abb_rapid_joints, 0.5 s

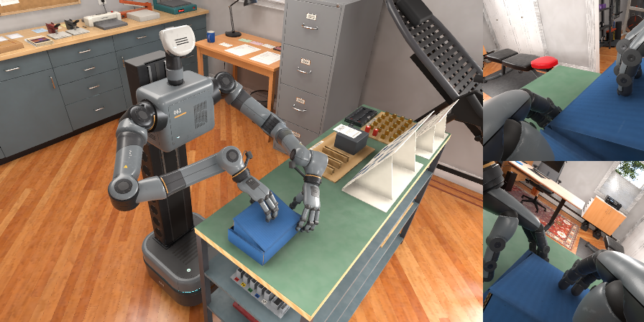R joints 48 54 -59 125 25 -78 82, 570 -71 950, 16 10 -98, 99 -3 16, 73, tips 16 3 124, 28 90 125, 6 95 124, -17 92 121. L joints 46 30 -35 83 72 -61 11, 653 15 896, -23 -42 -88, -82 56 -5, 85, tips 17 4 124, 28 -98 125, 6 -98 125, -17 -97 121. Torso joints 621. Base. Camera 1074 -771 1786, -53 61 -59, 75 67 1
T_ROB_R: MoveAbsJ [48.4,54.3,-58.7,124.9,25.0,-78.0,81.8], vmax, fine, tool0;
T_ROB_R: g_MoveTo 73.2;
T_ROB_R: Set_thumb [16.4,3.2,123.9];
T_ROB_R: Set_index [27.5,90.3,124.9];
T_ROB_R: Set_middle [5.6,95.5,124.5];
T_ROB_R: Set_ring [-16.6,91.7,120.7];
T_ROB_L: MoveAbsJ [45.9,30.5,-34.9,83.0,72.0,-60.5,11.3], vmax, fine, tool0;
T_ROB_L: g_MoveTo 85.4;
T_ROB_L: Set_thumb [16.5,4.1,123.6];
T_ROB_L: Set_index [28.3,-98.1,124.6];
T_ROB_L: Set_middle [5.6,-97.6,124.6];
T_ROB_L: Set_ring [-17.1,-97.4,120.6];
Set_torso [620.7];
Set_base [0.0,0.0,0.0];

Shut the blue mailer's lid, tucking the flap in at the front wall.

T_ROB_R: MoveAbsJ [49.3,53.8,-57.7,123.4,30.2,-78.5,80.1], vmax, fine, tool0;
T_ROB_R: g_MoveTo 78.1;
T_ROB_R: Set_thumb [17.6,-2.0,124.5];
T_ROB_R: Set_index [28.5,99.2,124.9];
T_ROB_R: Set_middle [5.6,93.8,125.5];
T_ROB_R: Set_ring [-17.5,101.0,121.1];
T_ROB_L: MoveAbsJ [47.0,30.7,-34.0,80.9,73.6,-61.3,9.5], vmax, fine, tool0;
T_ROB_L: g_MoveTo 83.6;
T_ROB_L: Set_thumb [16.8,4.2,123.5];
T_ROB_L: Set_index [28.2,-93.7,124.8];
T_ROB_L: Set_middle [5.6,-98.1,124.2];
T_ROB_L: Set_ring [-16.9,-97.5,120.5];
Set_base [-0.1,0.0,0.0];
